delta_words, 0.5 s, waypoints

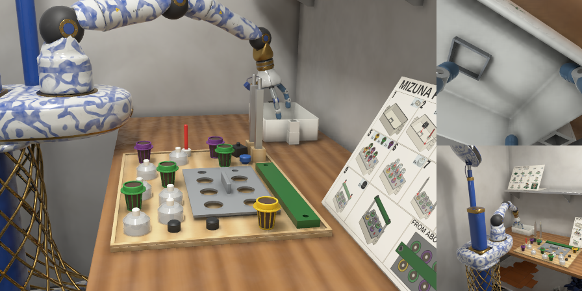R 192 341 1606, 22 98 3, -11 0 99, 124, tips 0 -69 146, 59 36 147, -60 38 147. Base. Camera 394, 0 28 96, 100 0 0

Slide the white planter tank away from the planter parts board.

R left 5 up 2 near 46 tipaway 2 cw 16 tipleft 7 close 1t500500500i500499499m500496499
